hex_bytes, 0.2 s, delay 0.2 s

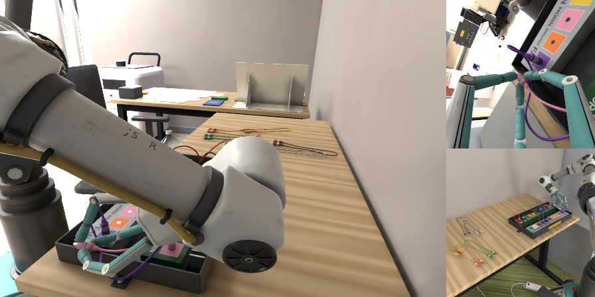R -206 295 334, -82 53 21, 51 85 -12, 13, tips 0 -13 199, 11 6 199, -11 5 199. Base. Camera 346, 1 36 93, 100 -2 0

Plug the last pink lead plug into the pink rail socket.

7FD8057FD800800800F0B8008167FA8037F580B7FF7FD7FE800800800
